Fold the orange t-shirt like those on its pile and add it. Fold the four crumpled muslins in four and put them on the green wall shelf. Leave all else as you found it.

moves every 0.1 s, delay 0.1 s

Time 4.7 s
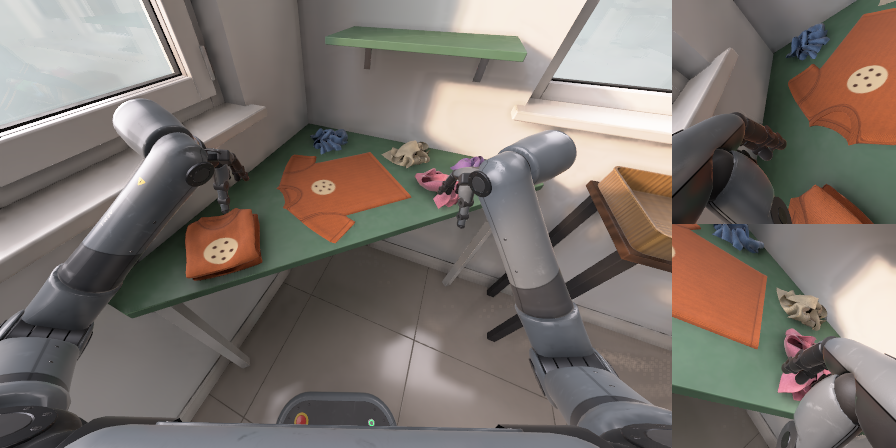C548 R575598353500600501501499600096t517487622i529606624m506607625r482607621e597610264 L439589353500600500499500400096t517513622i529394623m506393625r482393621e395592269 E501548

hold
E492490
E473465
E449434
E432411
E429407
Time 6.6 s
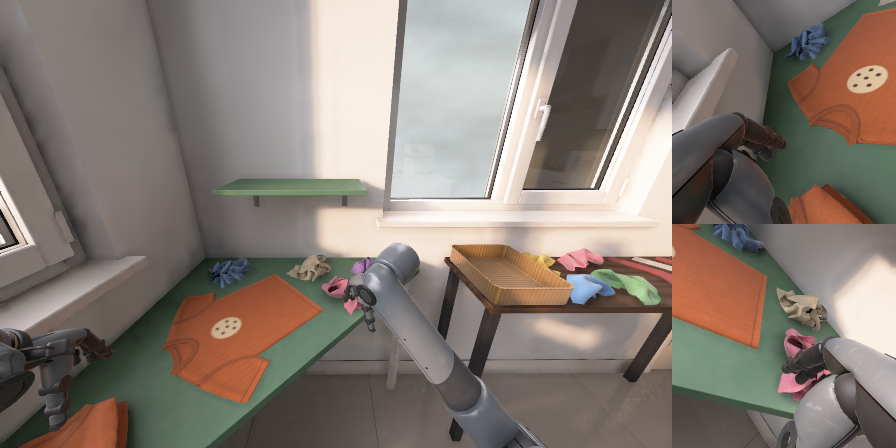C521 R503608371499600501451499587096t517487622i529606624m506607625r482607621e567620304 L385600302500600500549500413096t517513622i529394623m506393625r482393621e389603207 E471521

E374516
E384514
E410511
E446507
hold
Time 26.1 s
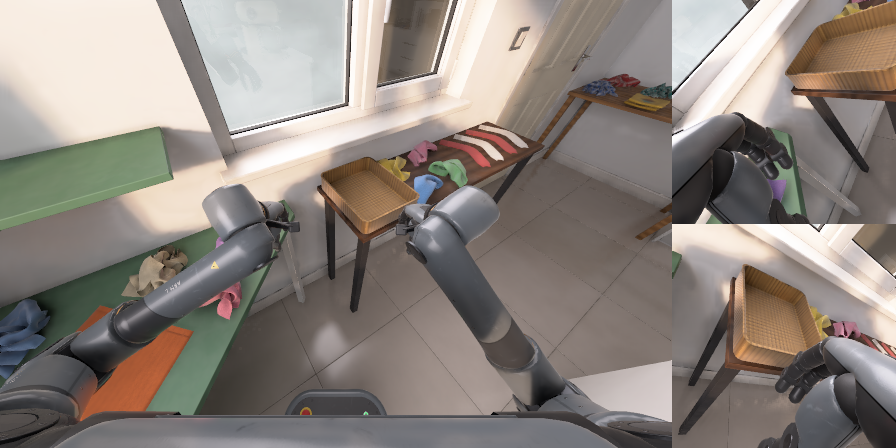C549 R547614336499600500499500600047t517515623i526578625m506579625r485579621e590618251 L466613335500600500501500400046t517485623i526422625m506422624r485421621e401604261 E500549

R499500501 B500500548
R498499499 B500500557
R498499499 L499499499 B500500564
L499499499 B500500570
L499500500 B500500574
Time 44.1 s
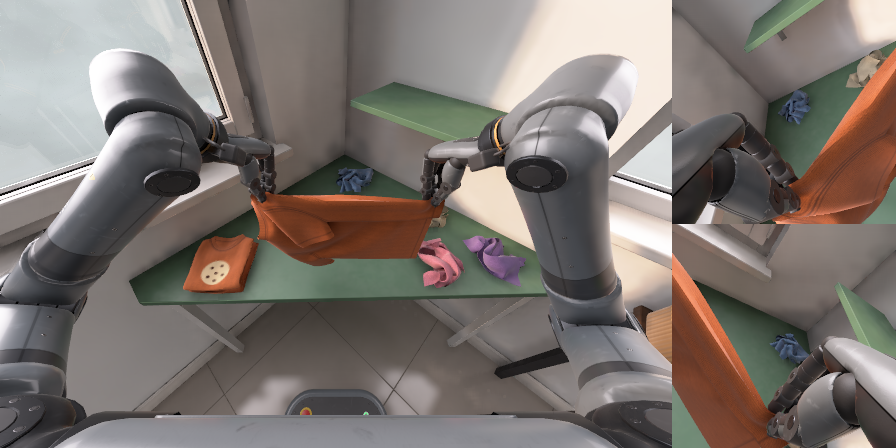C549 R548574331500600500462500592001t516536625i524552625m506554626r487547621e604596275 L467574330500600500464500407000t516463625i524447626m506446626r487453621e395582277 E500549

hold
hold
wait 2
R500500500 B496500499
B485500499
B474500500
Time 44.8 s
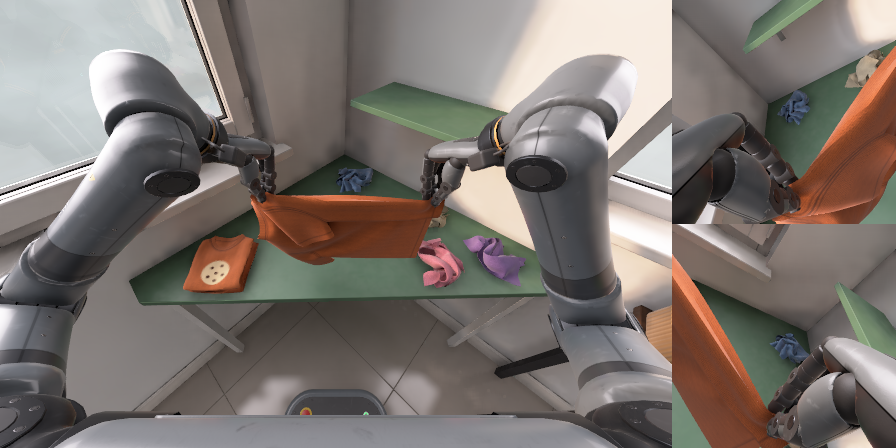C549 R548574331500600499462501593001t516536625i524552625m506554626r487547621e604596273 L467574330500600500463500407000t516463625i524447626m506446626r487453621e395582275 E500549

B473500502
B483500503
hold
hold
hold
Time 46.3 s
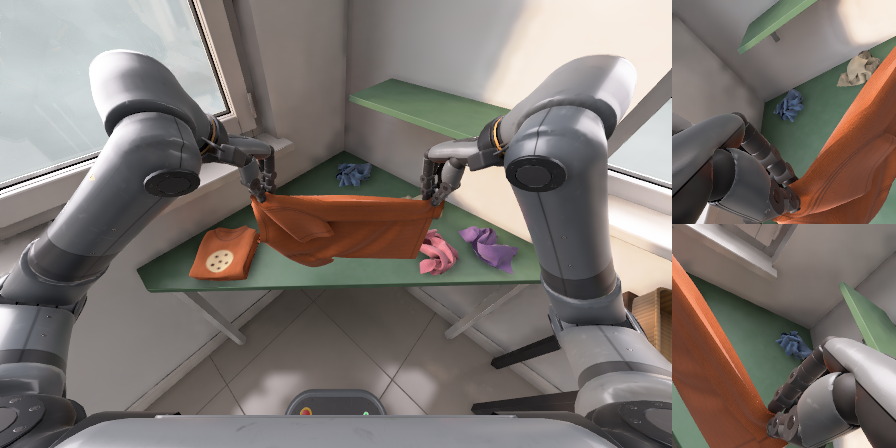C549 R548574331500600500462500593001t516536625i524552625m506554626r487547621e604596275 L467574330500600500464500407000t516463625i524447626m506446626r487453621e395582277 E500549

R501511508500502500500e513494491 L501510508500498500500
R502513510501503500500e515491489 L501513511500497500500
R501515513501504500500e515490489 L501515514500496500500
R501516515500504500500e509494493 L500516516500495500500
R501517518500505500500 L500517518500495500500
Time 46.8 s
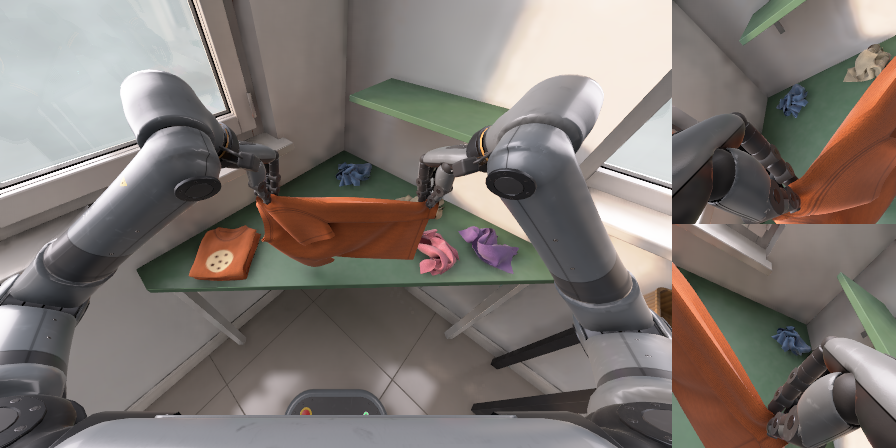C549 R549580337500600500468500595001t516536625i524552625m506554626r487547621e611592271 L467580336500600500469500405000t516463625i524447626m506446626r487453621e395584277 E500549

R500515519500505500500 L500516519500495500500
R499514520500505501500 L499514520500495500500
R500514520501505501500 L500513520501495500500
R500514520501504500500 L500513520501495500500
R500513520501504500500 L500513520501496500500
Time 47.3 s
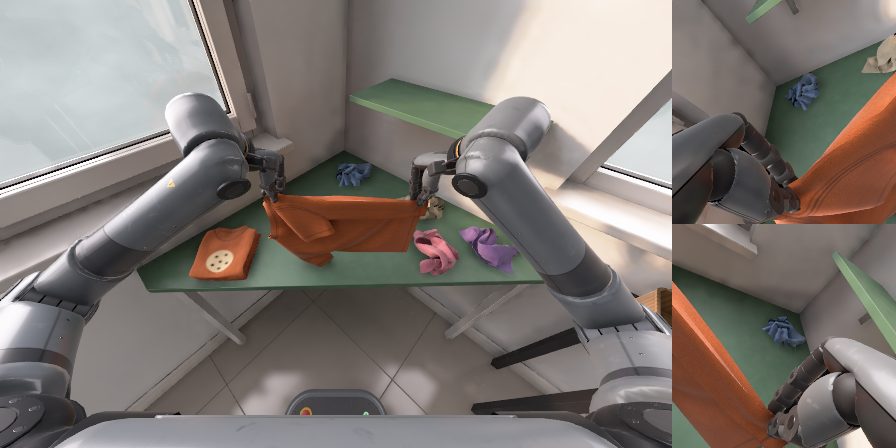C549 R549589347500600500477500597001t516536625i524552625m506554626r487547621e609593272 L467589347500600500478500402000t516463625i524447626m506446626r487453621e398585278 E500549

R500513521500504500500 L500514520500496500500
R500514520500504500500 L500514520500496500500
R500515519501504500500 L500514519501496500500
R500515519501504500500 L500515518501497500500
R500514518501503500500 L500515518501497500500
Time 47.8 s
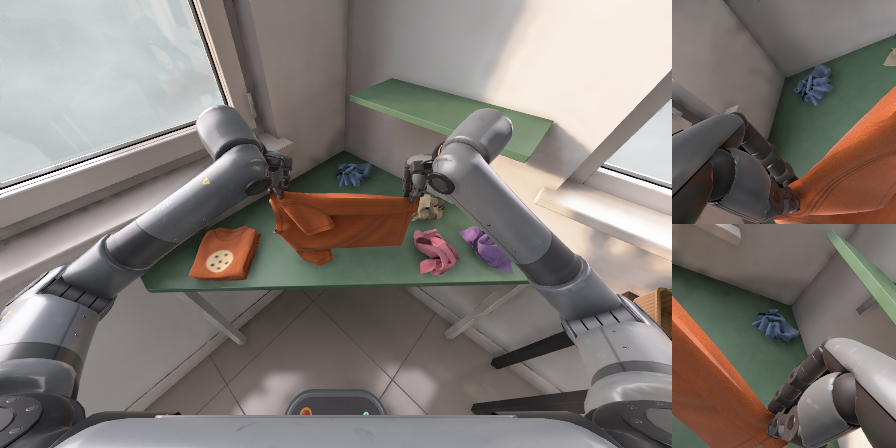C549 R549596358500600500484500599001t516536625i524552625m506554626r487547621e606593276 L467596358500600500486500401000t516463625i524447626m506446626r487453621e401587281 E500549

R500515518501503500500 L500515519501497500500t505466485
R500515518501503500500e490508504 L500515518501497500500
R500515519502503500500e489509504 L500515518502497500500
R500515519502503500500 L500515518502497500500
R500515518502503500500 L500515518502497499500
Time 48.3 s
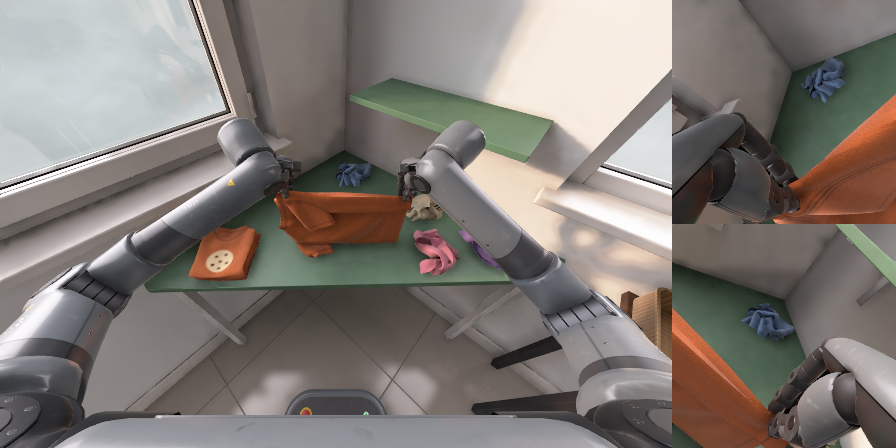C549 R549604369500600501490499599001t516536625i524552625m506554626r487547621e601596278 L467604368500600501491501400000t516463625i524447626m506446626r487453621e405589284 E500549

R500516518 L500516518502497499500
R500516518501502500500 L500517518501498500500
R500517518502502500500 L500516518501498500500
R500516518502502501500 L500516518502498500500
R500516517502502500500 L500516517502498500500
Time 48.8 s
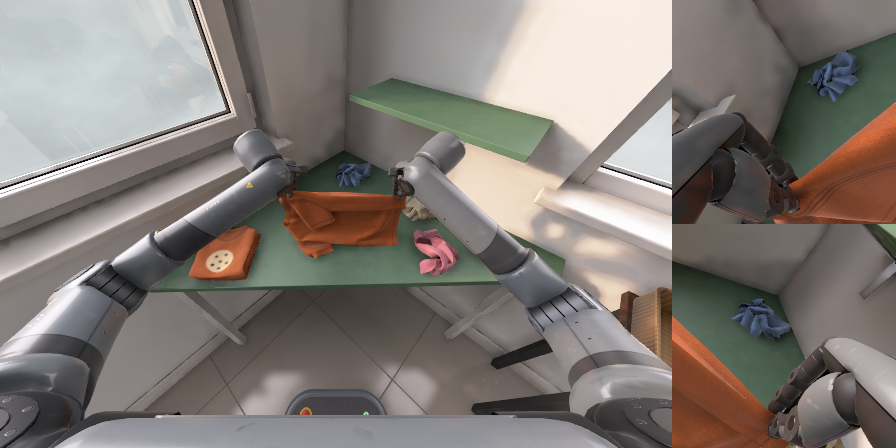C549 R548613379500600504494496600001t515536625i524552625m506554626r487547621e597597281 L467613378500600503496503400000t516463625i524447626m506446626r487453621e410591286 E500549

R500516517502502500500 L500515517502499500500
R500517517502502500500 L500516517502499500500
R500516518502502500500 L500516517502498500500
R500516517502501500500 L500516517502498500500
R500517517502501500500 L500517517502499500500
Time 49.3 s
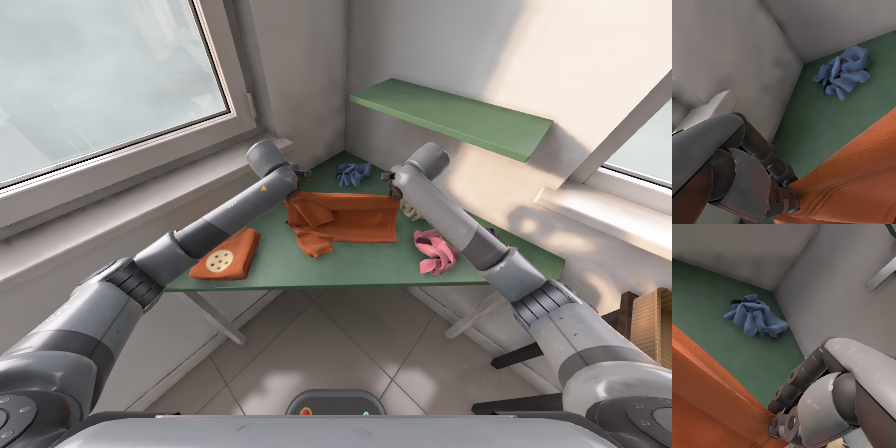C549 R548622389500600506497494600000t515536625i524552625m506554626r487547621e592598284 L467622388500600506499506400000t516463625i524447626m506446626r487453621e415592289 E500549

R500517517502501500500 L500516517503499500500
R500516517503501500500 L500516517503499500500
R500517517 L500517517
R500517516502501500500 L500517517502500500500
R500516517502501500500 L500516517503500500500
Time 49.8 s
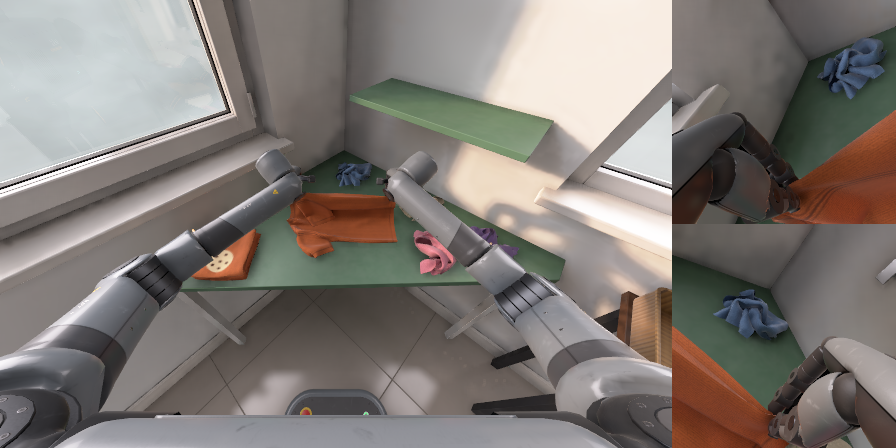C549 R548632398500600509499491600000t515536625i524552625m506554626r487547621e586598288 L467632397500600509501509400000t516462625i524447626m506445626r487453621e421593292 E500549

R500517517502500500500 L500516517
R500517517503500500500 L500517516502500500500e513497507
R500517516 L500517516502500500500
R500518516502500501500 L500516517503500500500
R500517517503500501500 L499516517
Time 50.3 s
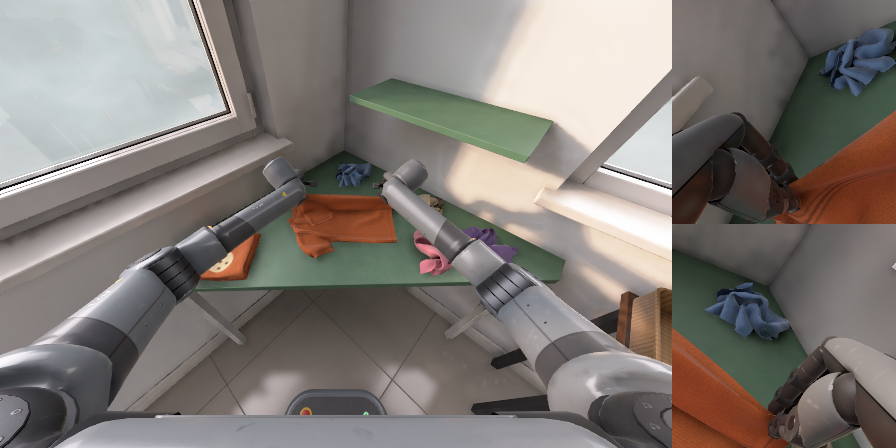C549 R548641407500599513499487599000t515536625i524552625m506554626r487547621e579597292 L467641407500599512501512401000t516462625i524447626m506445626r487453621e429592295 E500549

R500518517 L500517517502500500500
R500517517502500500500 L500517516503500500500
R500515515502500500500 L500515514
R500513512502500500500 L500513513502500500500
R500510509502500500500 L500509510
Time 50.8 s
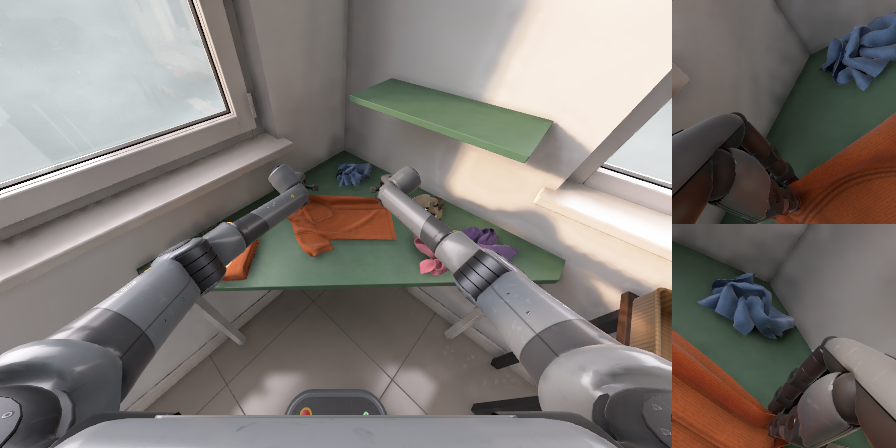C549 R548650416499599516499484599000t515536624i524552625m506554626r487547621e568593298 L467650415500599516501516401000t516462625i524447626m506445626r487453621e442589300 E500549

R500507506 L500505506502500500500
R500503503 L500503503
hold
R500501500 L500500500
hold
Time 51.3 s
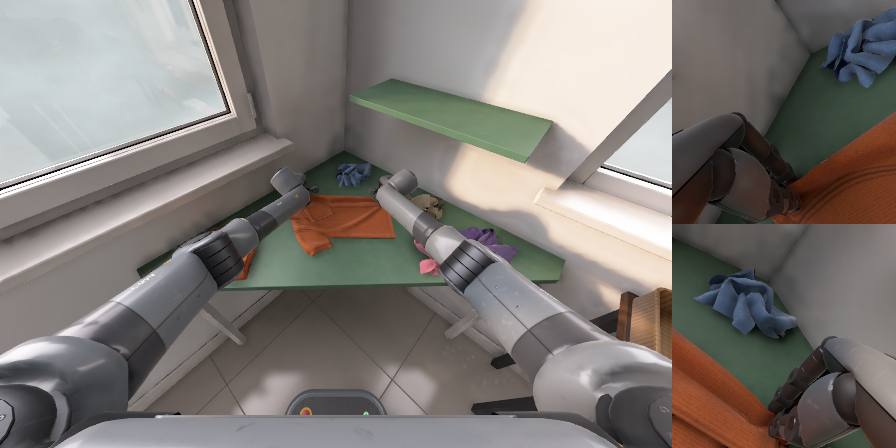C549 R548652418499599517499483599000t515536624i524552625m506554626r487547621e564592299 L467653418500598518501518402000t516462625i524447626m506445626r487453621e447588301 E500549

hold
hold
R501500501t505529488i499484494m500491495r500503501 L500500501t504471487i499517493m500508495r500497500
R501500502t503512495i500499499m500502498r499508501 L500500502t502488495i500502498m500498498r499490501
R500500503t502491499i501515500m500513499r498518501 L500499502t501509498i501487500m500487499r498482501
R500501503t501483500i502520500m500518500r498520500 L500499503t501518499i502483500m500483500r498481500
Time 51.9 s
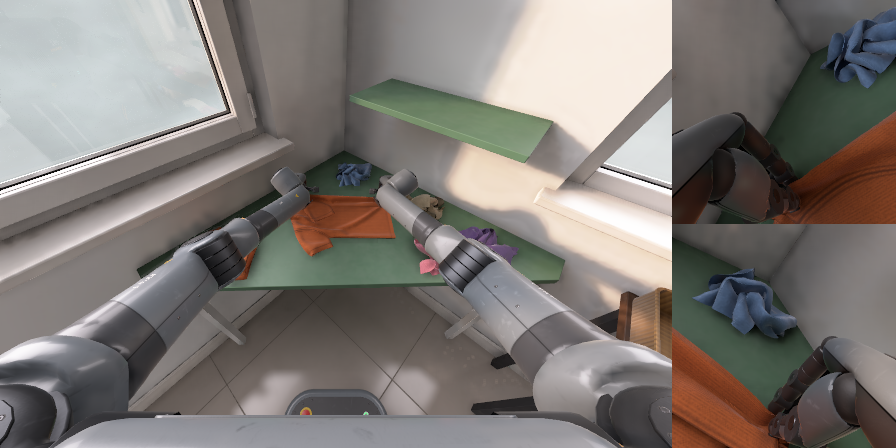C549 R548653419499599517499483599002t516537624i524554626m506557625r487552621e563591300 L467653418500598518501517402001t516462624i524445626m506443625r487447622e448588301 E500549

R500500502t501480500i502520498m500517499r499514500 L499499503500499500500t500521500i502481499m500484500
R500500502500500499500t500483500i501511499m500509500r499508499 Lt500513500i501489499m500492500r499492499
R500501502t500488499i500503499m500502499r499506500 L500500501t500504500r499494499
R499501502 L500500503
R500501502i500499500m500499500 Li500501500
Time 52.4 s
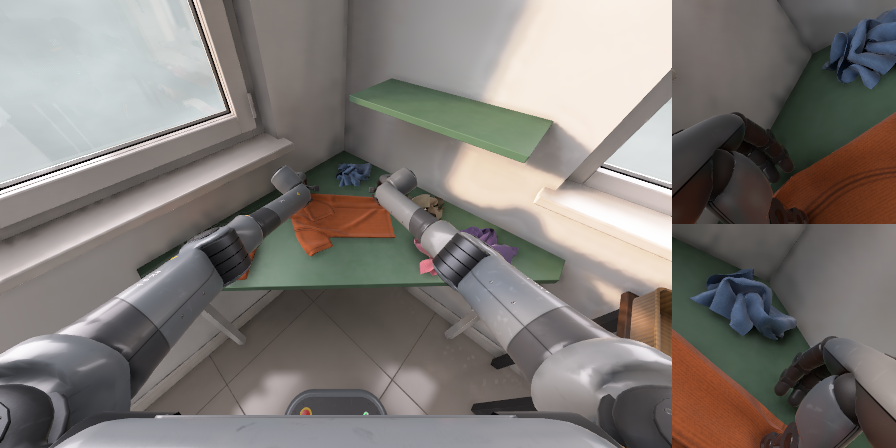C549 R548652420500599517499483599041t517517623i526574624m506574624r485572621e560589302 L466653419500598517501517402038t517481623i526426625m506426625r485428621e453585302 E500549

R500501502 L501499502e510494503
R500501502t500499500 L501499502e509493503
R500501502501501500500t500501500 L500498503e507492503
R501501502t500502501 L498499502
Rt500503501
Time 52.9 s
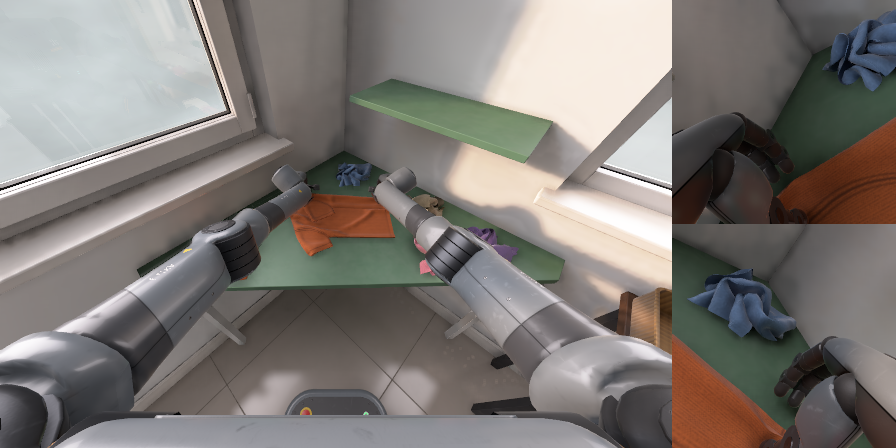C549 R548652421500598517500483598042t517514623i526573624m506573625r485574621e556586303 L467653421500598517501517402037t517480623i526427625m506426625r485426621e456582303 E500549

Rt500504501
Rt500504501
Rt501504500
Rt501504500
Rt500502500i500501500m500501500r500501500 Li500499500r500499500
R499497500t500496500i500505500m500505500r500505500 L501499499499500500500t500505500i501494500m500495500r500495500e488502501
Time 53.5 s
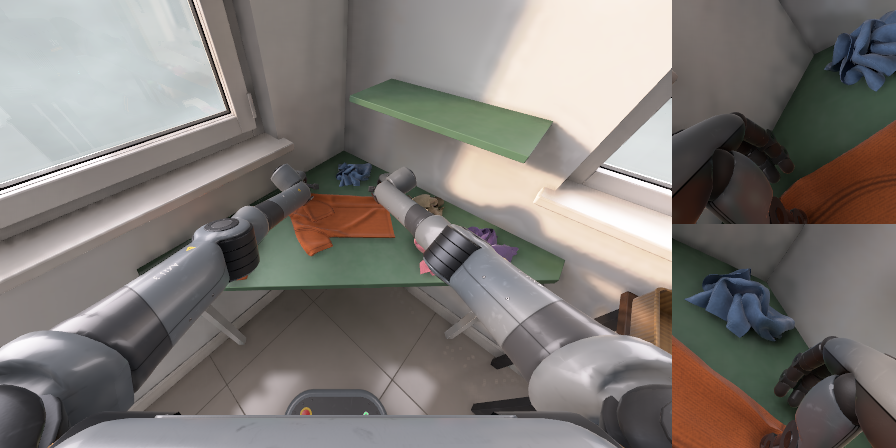C549 R548652422500598518500482598037t517520624i526573624m506573625r485574621e556586303 L466653421500598517501517402037t517480623i526427625m506426625r485426621e456582303 E500549

R499491499500499500500t500495500 L501492499e474503501
R500483498t500495500 L500482499t500504500
R500474496 L500475497i500499500
R500474491 L500474492
R500479487499500501500 L500475487
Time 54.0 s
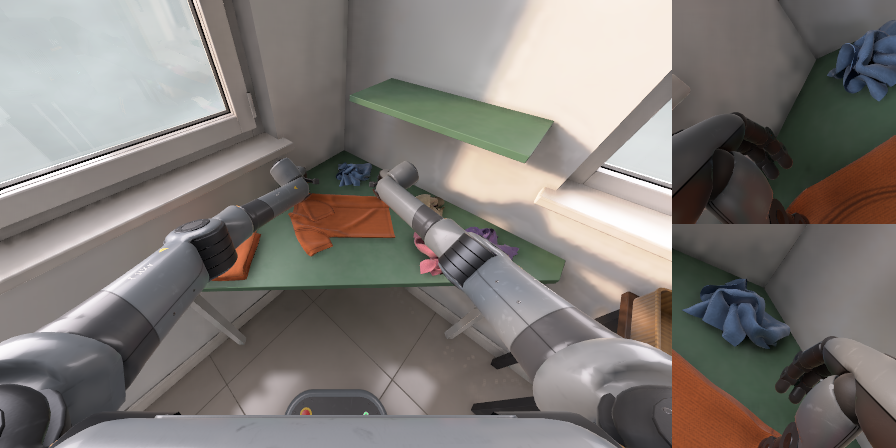C549 R548644420500598518499482598047t517515624i526578624m506578625r485578621e568591299 L467644420500599517501517401047t517485623i526421625m506421625r485422621e439583303 E500549

R500486480498500500500 L499478481498500500500
R499490473497500500500e528513483 L498482473497500500500
R499492466496500500500 L497484466496501500500
R498492461496499500500 L497485461495501500500
R498493459496499500500 L497487459495500500500e466498484
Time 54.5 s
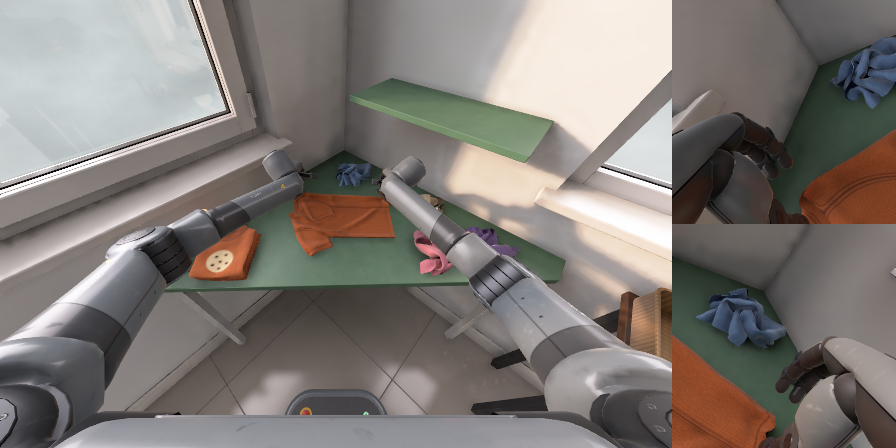C549 R548637406500599513499487599047t517515624i526578624m506578625r485579621e582598290 L466633406499599514501514401047t517485623i526422625m506421625r485422621e419584296 E500549

R499494460496500500500 L497490460495500499500e469497484
R500493462496500500500 L497491462496500499500e474498485
R501492465496500500500 L498492464496500500500e478498486
R502491466496500500500 L498492465496500500500
R502491465496500500500 L498492465496500500500
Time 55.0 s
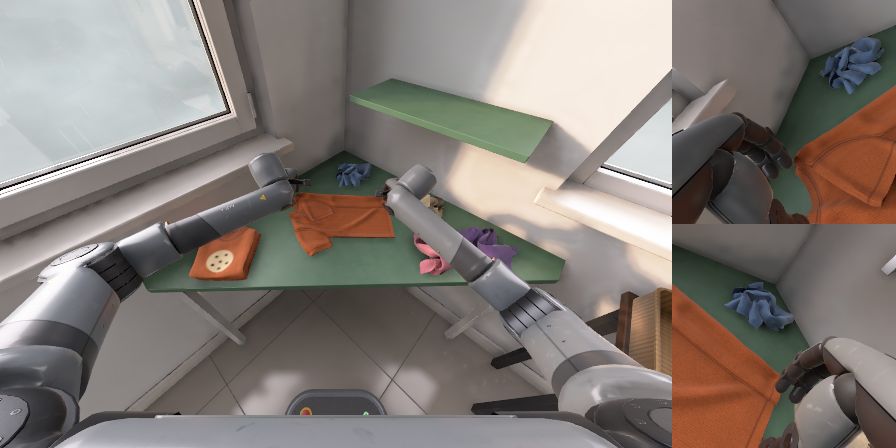C549 R548633386500600508499492600047t517515624i526578624m506578625r485579621e593604278 L465626385500600508501508400047t517485623i526422625m506421625r485422621e405583287 E500549

R503491465 L498493465496500500500
R504490465497500501500 L498494464496500500500
R505490464496500500500 L498494464
R505490464 L498495464497500500500
R506491466497499500500 L498497467497500500500e485494486
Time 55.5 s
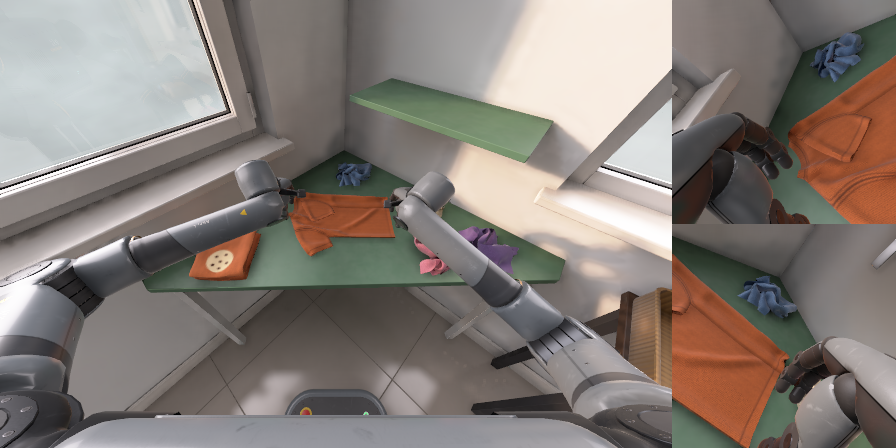C549 R550628366500600503499497600047t517515624i526578624m506578625r485579621e601606266 L464622366499600504501504400047t517485623i526422625m506421625r485422621e395582278 E500549

R506491470e514497482 L499498470497500499500
R504493477498500500500 L499499476
R504495484 L499499483498500500500
R502498490498500500500 L499500490
hold
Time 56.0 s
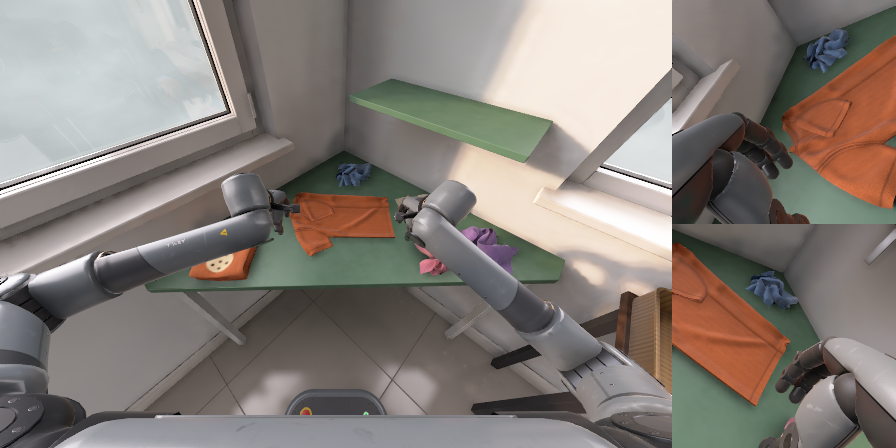C549 R553624353500600501499499600047t517515624i526578624m506578625r485579621e606605259 L463621353500600500501500400047t517485623i526422625m506421625r485422621e391580273 E500549

R500500500
hold
Rt500502500m500499500r500499500 Lt500499500m500501500
R499501503t500507500i499495500m500495500r500495500 L503502500t500495500i500505500m500505500r500505500
R498504508t500506500i499490500 L508506501
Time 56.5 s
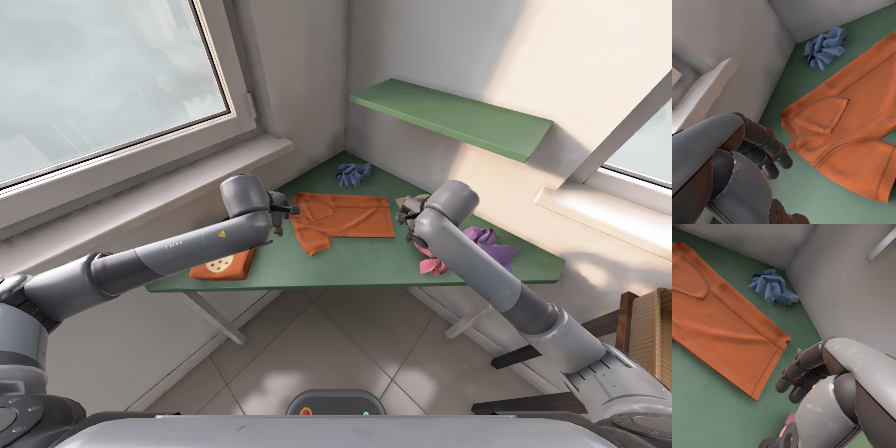C549 R553624353500600500499500600046t517516624i526578624m506578625r485578621e605605260 L463621352500600500501500400046t517484623i526422625m506422625r485422621e391580273 E500549

R497508515t500505500i500496500m500495500r500494500 L514511503500501500500t500495500i500505500m500505500
R496511521t500504500i500496500m500495500r501494500 L519515504t500496500i500505500m500505500r500505500
R496515524t500504500i500498500m500495500 L523519505t500496500
R495519525t500503499m500499500 L524523505t500501500i500501500m500501500
R495522525501501501500t501512497i499493499m500497499 L522526504t500494499i500503499m500502499
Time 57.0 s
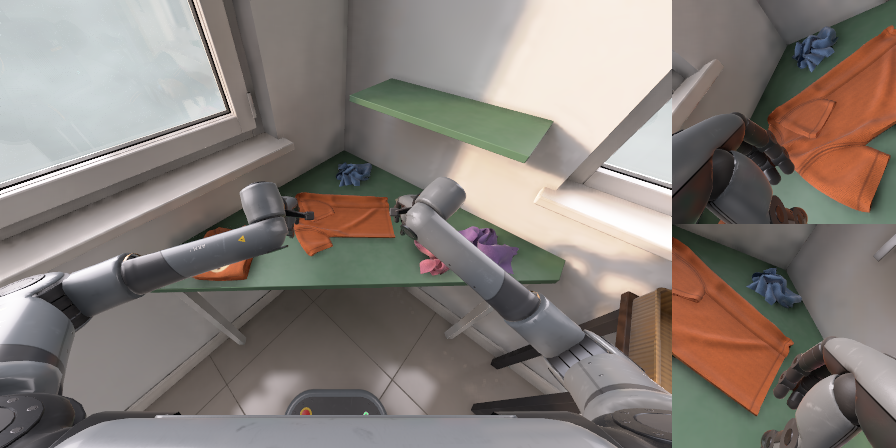C549 R551630363500600499499501600030t517524624i526570624m506569625r485569621e601606266 L472629354500600499501499400031t517478624i526430625m506430625r485430621e399587278 E500549

R496524523t500502500i500499500m500499500 L519527504t500498500i500501500m500501500
R496526520t500507499i500497499m500497499 L515529503t500495500i500502500m500502500
R497527517t499495502i500503501m500500501 L512529503t501492498i500505499m500503499
R498528513 L509529502t500501500i500499500m500499500e510509502
R499527510t500495501 L506526502m500499500
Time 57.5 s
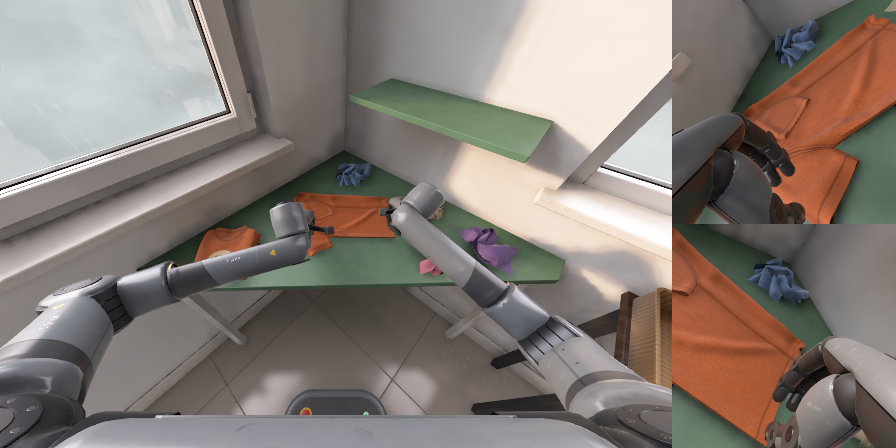C549 R549644374500600500499500600023t517529623i525567624m506568625r485569621e594608271 L481644356500600499501499400021t517471622i525434624m506432624r485430621e407594281 E500549

R499522507 L504521502i500497501
R500516505 L503516501
R500510502 L501509500
R500504500
hold
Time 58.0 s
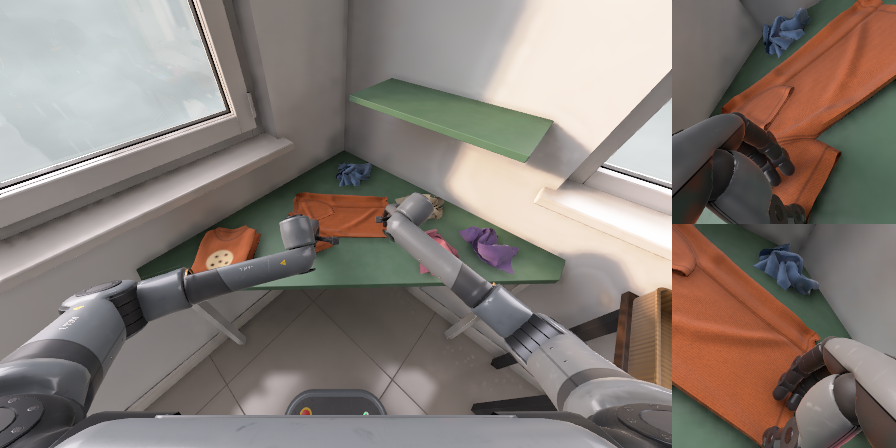C549 R548653377500600500499500600027t517525624i525569625m506568625r485569621e592609272 L482653357500600500501500400028t517476623i526430625m506431624r485430621e409597280 E500549

L500500499
hold
R500500500
R500501500 L500501500
R500503500 L500503500
R500503500 L500504500
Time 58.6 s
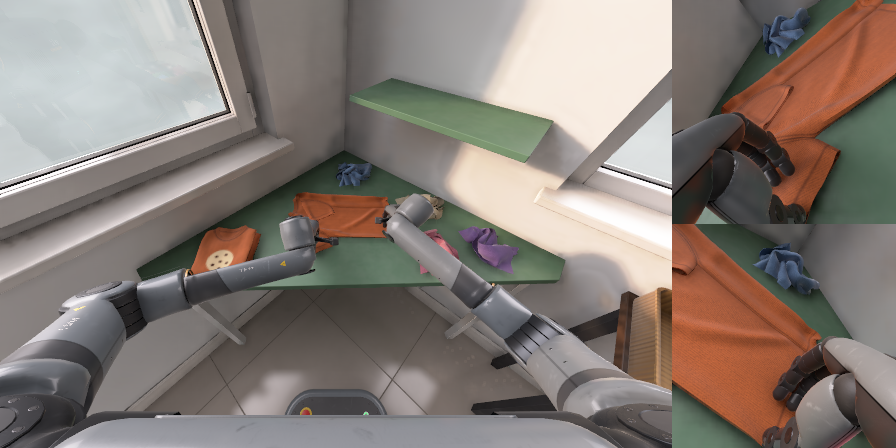C549 R548653377500600500499500600027t517525624i525569625m506568625r485569621e591609272 L482654357500600500501500400028t517476623i526431625m506431624r485430621e409597280 E500549

R500503500 L500503500
R500503500 L500503500
R500504500 L500503500
R500504500 L500503500
R500504499m500501500 L500504500
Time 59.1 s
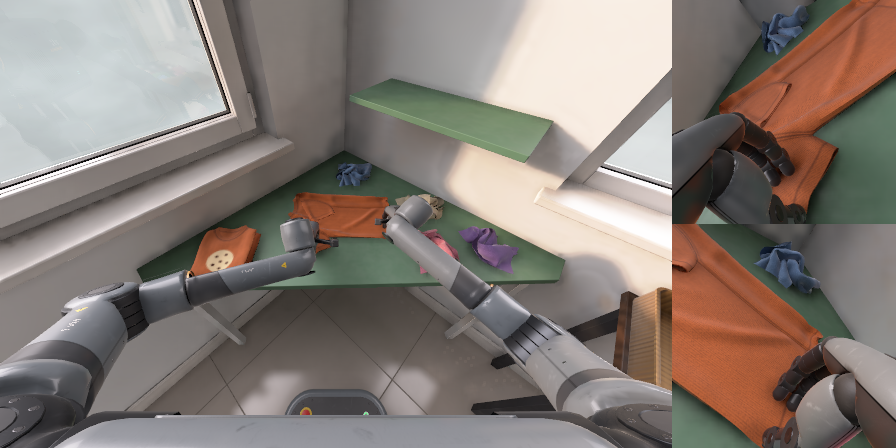C549 R548654377500600501499499600027t517525624i525568625m506568625r485569621e591609272 L482655357500600500501500400028t517476623i526431625m506431624r485430621e409598280 E500549

L500505500
hold
R500505500m500501500
L500504500t500501501
hold
Lm500499501
hold
Lt500502500
Rt499501500i500499500r500499500 Lt501500500m500501500
Rt500505500i499495500m500496500r501494500 Lt500495500i500505500m500506500r500504500
hold
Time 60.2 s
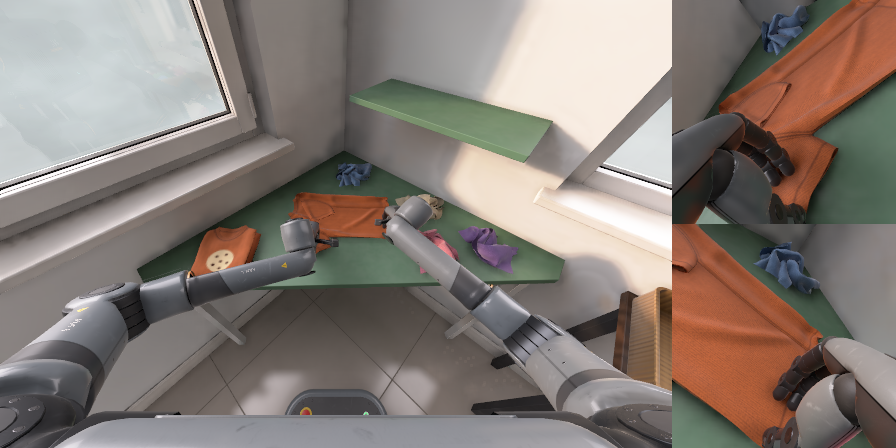C549 R548654377500600501499499600027t517525624i525568625m506568624r486568621e591609272 L483655357500600500501500400028t517475624i526431625m506431625r485430621e409598280 E500549

Rt500505500i499494500m500496500r501494500 Li500505500m500506500r500504500
Rt500505500i499494500m500496501r501494500 L499504500t501494500i500505500m500506500r500504500
Rt500505500i499494500m500496501r501494500 Li500505500m500506500r500504500
Rt500505500i499493500m500495500r501494499 L499504501t501494500i499505500m500506500r500504500
Rt500505500i499493500m500494500r501494499 Lt500494500i499506500m500506500r500504500
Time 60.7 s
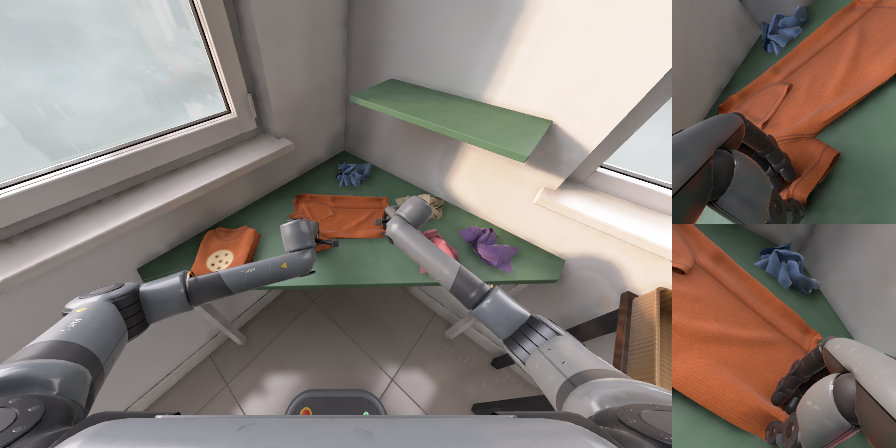C549 R548654378499600501499499600012t517533624i525560625m506562625r486558621e591609272 L483655357500600500501500400013t517470624i525439625m506441625r486437621e409598280 E500549

Rt500505500i499493500m500495500r501494500 Lt500494500i499506500m500506500r500504500
Rt500506500i499492499m500495500 Lt500493500i499506500m500506500r500504500
Rt500506500i499491498m500494500r500495500 Lt500493499i499506499m500506499r500504500
Rt500507499m500494500r500495500 Lt500492499i499507499m500506499r500504500
Rt500503499i500497499m500494500 Lt501495499r500505500
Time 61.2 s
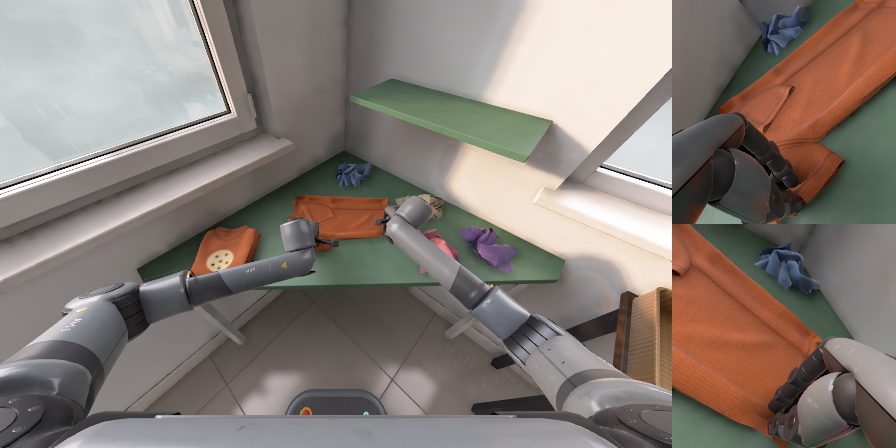C549 R548654378499600501499499600000t516537625i524553626m506554625r487550621e591609272 L483655357500600500501500400000t516463624i524446625m506448625r487443621e409598280 E500549

Rt501506499i500496499m500498499 Lt501496499m500502499r500505500
Rt502517494i499490496m500496497 L499504500t502484495i499508497m500506497r501508500
R501505499t504528489i499484493m500493496 Lt503473490i499513494m500508496
Rt505534484i498480491m500491495 Lt505467485i499517492m500511495
Rt505532485
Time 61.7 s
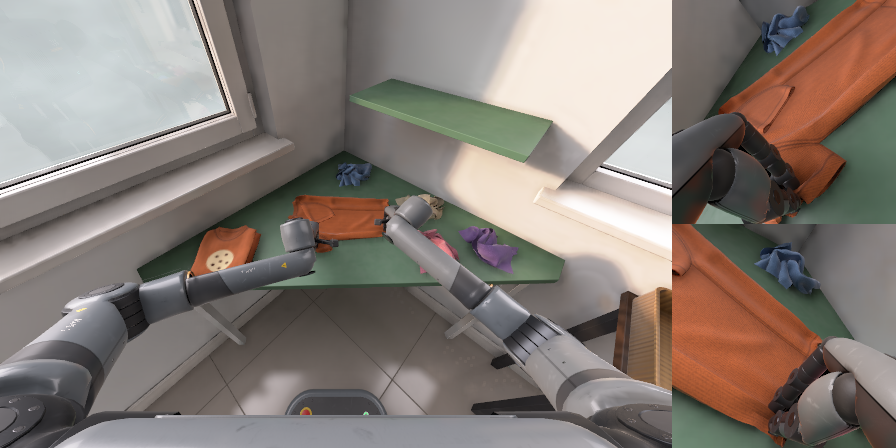C549 R548654377500600501499499600000t516539624i524553626m506553625r487547621e591609272 L483655357500600500501500400000t516462624i524448625m506449625r487452621e409598280 E500549

Lt505468485
Lm500511494
hold
hold
R501505500
L500504501
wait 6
R501504500 L499501501
R501502500 L500498502
R501500500 L500492503
R501497500499500499500 L500486504
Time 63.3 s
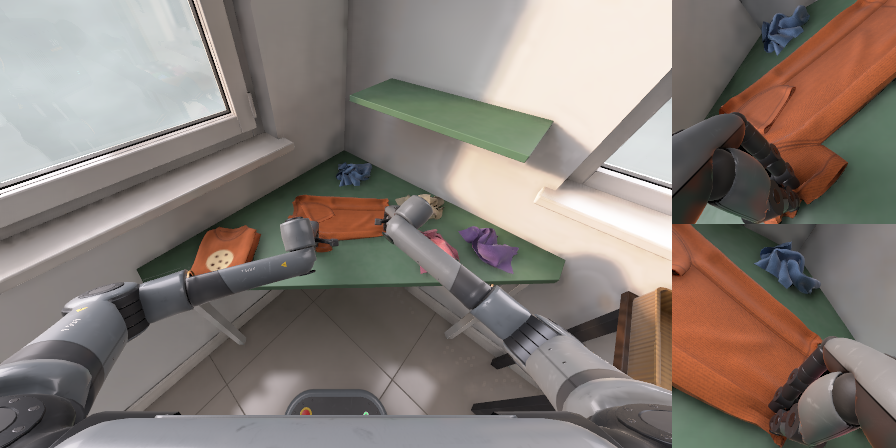C549 R548654377499600500499500600000t516539624i524553626m506553625r487547621e591609271 L483653357500600500501500400000t516462624i524449625m506449626r487453621e409597280 E500549

R501494501 L500483506
R500493501 L501482508
R500494501 L500483509
R500495501499500500500 L500484510
R500495502 L500485512
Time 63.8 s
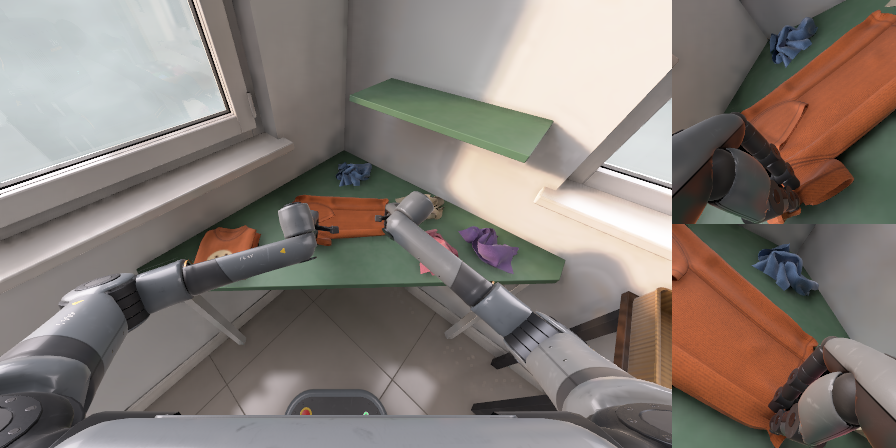C549 R548651377500600499499501600000t515539624i524553626m506553625r487547621e591608273 L482644362500600500501500400000t516462624i524449625m506449626r487453621e409594283 E500549

R500495503498500500500 L500486514
R500496503 L500487516
R500496504498500500500 L500488518e506490511
R500498504498500500500 L501491518
R500497504498500500500 L500493518
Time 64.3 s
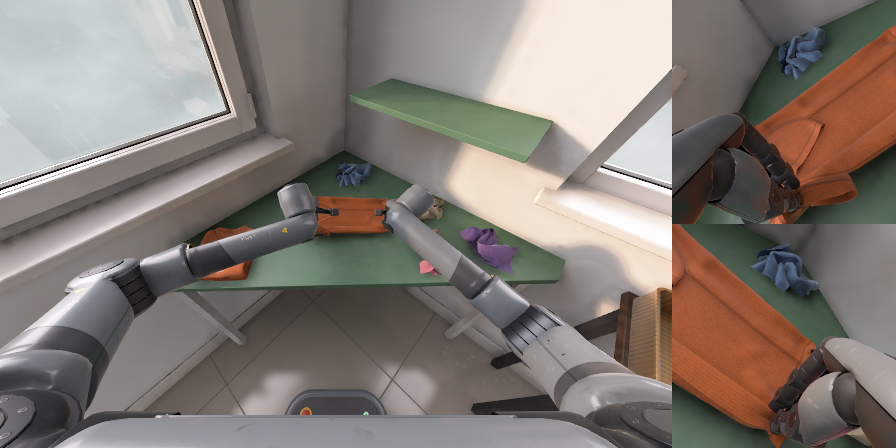C549 R548649379500600496499504600000t515539624i524553626m506553625r487547621e590607276 L483638371500600499501499400000t516462624i524449625m506449626r487453621e412590288 E500549

R500498504498500500500 L500495519498500500500
R500498506497500500500 L500496519497500501500
R500499506497500500500 L500497520497500501500
R499498506498500500500 L500498520497500500500
R500500506497500500500 L500499520
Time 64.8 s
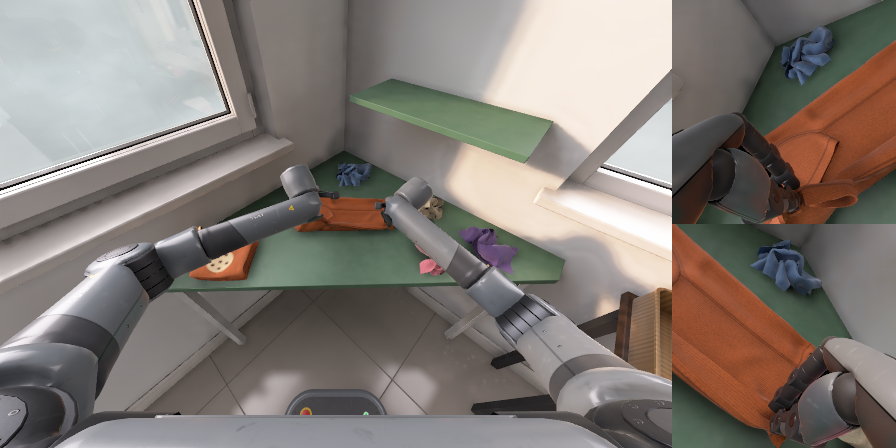C549 R548648382500600491499509600000t515540624i524553626m506553625r487547621e588605280 L482637381500600494501494400000t516462624i524449625m506449626r487453621e419587294 E500549

R500500506497500500500 L500501519498500500500
R500501505497500500500 L500504520498500500500
R500501506497500500500 L501506520498500500500
R500501506497500500500 L500508519
R500501505497500500500 L499509518499500500500
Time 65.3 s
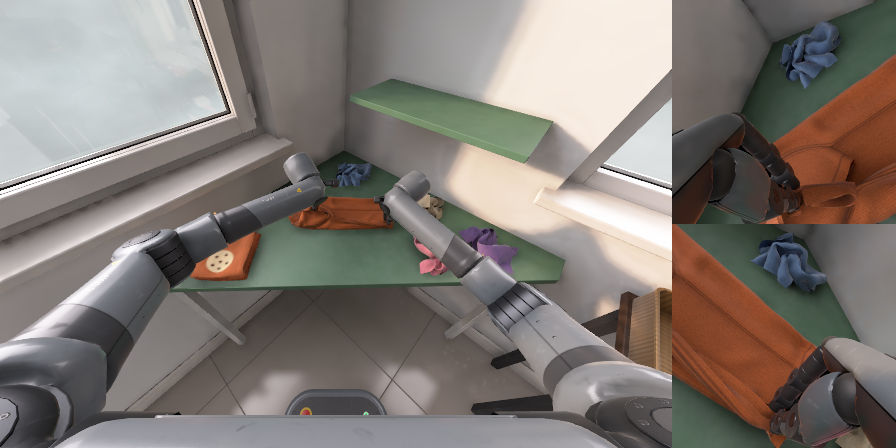C549 R548649385500599485499515599000t515540624i524553626m506553625r487547621e585602284 L482639392500600490500490400000t516462624i524449625m506449626r487453621e428585299 E500549

R500502505 L499509517498500500500
R500502505498500500500 L500509516
R500502505497500500500 L501511515499500500500
R500502504 L500513514
R500502504498500500500 L500512513499500500500
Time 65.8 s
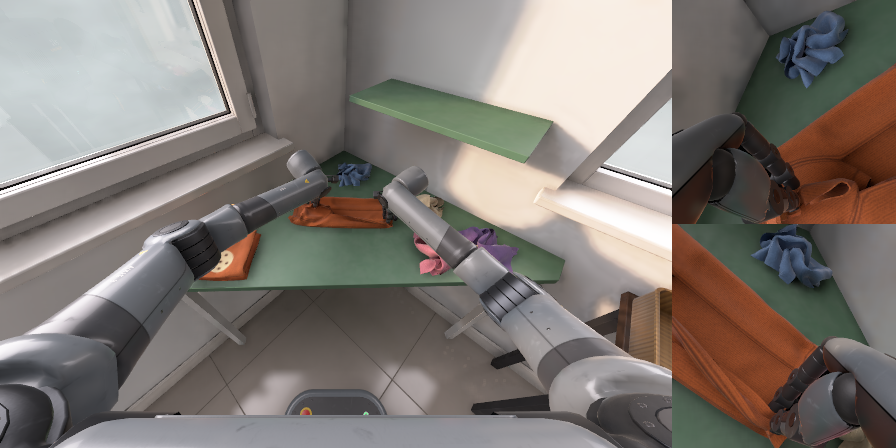C549 R548650387500598481499519598000t515540624i524553626m506553625r487547621e582600288 L482645400500599487500487401000t516462624i524449625m506449626r487453621e440583303 E500549

R500503503 L500511510
R501502502499500499500 L500507508
R500501501 L499506505
R500500501
hold
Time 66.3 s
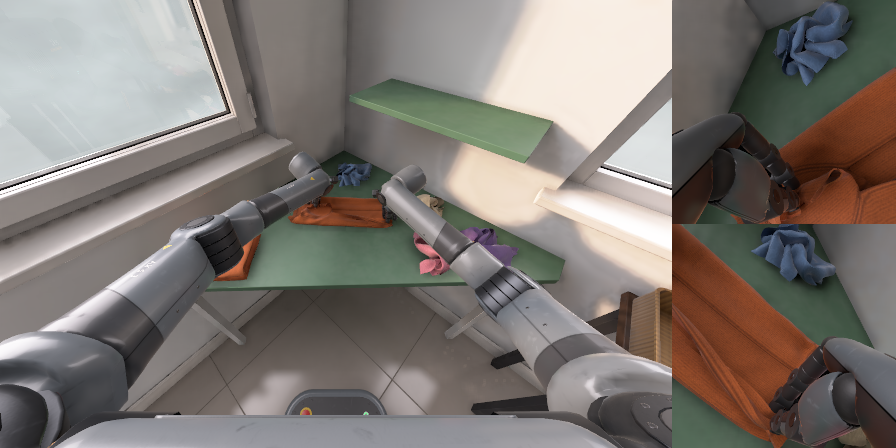C549 R548651388501598479500521598000t515540624i524553626m506553625r487547621e581599290 L482650404500599486500486401000t516462624i524449625m506449626r487453621e448581304 E500549

hold
L500500500
hold
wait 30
R500500499 L500500498
L500500497
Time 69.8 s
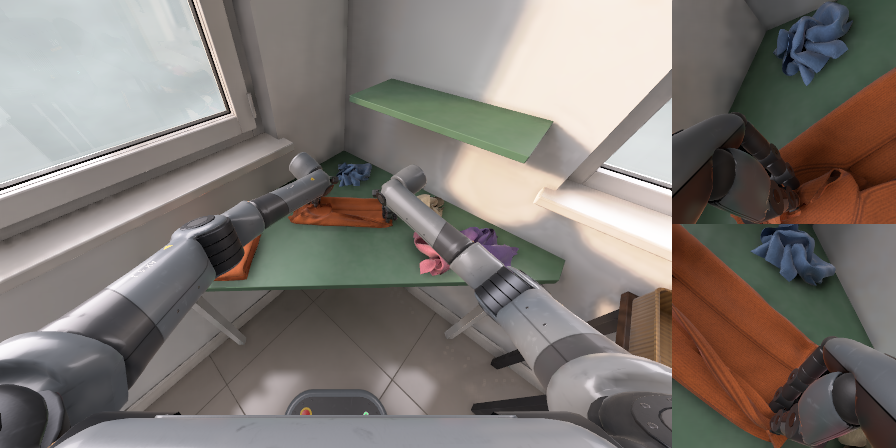C549 R548651388501598479499521598000t515540624i524553626m506553625r487547621e581599290 L482650403500599486500486401000t516462624i524449625m506449626r487453621e447582304 E500549

R500500498 L500501495
R500500497500500501500 L500501492
R500500497 L500501491499500500500
R500500498 L500500491
R500500498 L501500493e489501499
